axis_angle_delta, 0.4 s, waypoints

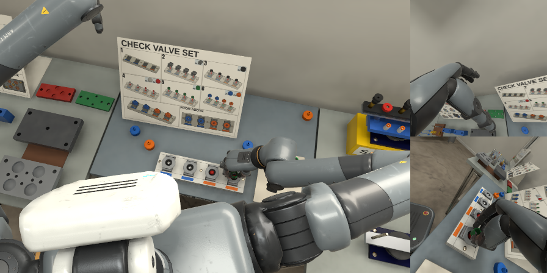R 313 -230 65, -1 0 -100, 42 91 0, 15, tips 16 31 124, 25 61 125, 6 62 125, -14 42 56. L 625 47 506, 0 0 -100, -100 0 0, 96, tips 17 13 122, 29 -106 123, 6 -107 125, -18 -107 121. Camera 24 -73 1032, 41 -9 -91, -21 -98 0

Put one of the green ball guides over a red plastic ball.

right position: -0.1 0.0 -1.4; rotation: 0.08 0.15 -0.99 0.2; gripper: 0.1; thumb: 0.1 0.9 -0.2; index: 0.0 -0.6 -0.2; middle: 0.0 -0.3 -0.1; ring: 0.0 0.0 0.0
left position: 0.0 0.0 0.0
